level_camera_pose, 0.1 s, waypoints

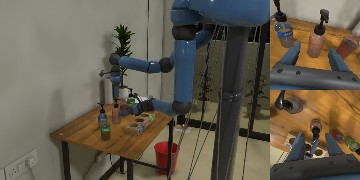R -124 541 1653, 0 100 0, -25 0 97, 56. L -69 655 1627, -84 37 39, 43 0 90, 78. Base. Camera 1500, 0 30 95, 100 -1 0
R469635663500600500475500597056 L483664657416537539543500590078 B500500500

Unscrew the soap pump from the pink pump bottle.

R469650663500600501475500597056 L470669664416537540543500590078
